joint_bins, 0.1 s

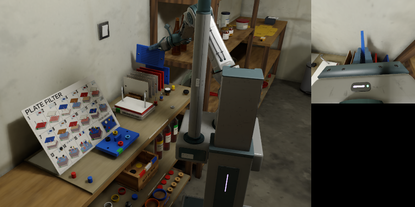R joints -54 35 -29 98 -75 -58 54, 529 489 303, 12 91 -39, 99 -10 9, 9. Torso joints 528. Base. Camera -1087 77 833, 85 20 -48, 23 -97 0

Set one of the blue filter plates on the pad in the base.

121 121 130 143 139 131 107 0 128 128 128 128
